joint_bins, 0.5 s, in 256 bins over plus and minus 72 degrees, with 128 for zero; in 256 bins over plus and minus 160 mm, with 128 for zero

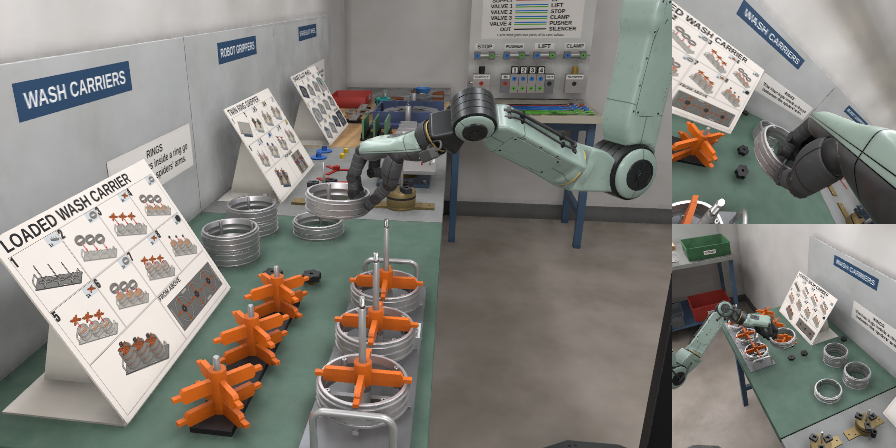R joints -29 -1 119 -44 -79 47, 574 103 187, 31 -15 -94, 85 -40 35, 2, tips 19 48 148, 30 69 150, 8 68 151, -14 51 67. Torso joints 777. Base. Camera 449 1183 543, 16 -92 -35, -99 -16 -2

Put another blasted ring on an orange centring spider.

101 125 146 120 107 127 0 128 128 128 128 128 128 128 128 128 128 128 128 128 128 128 128
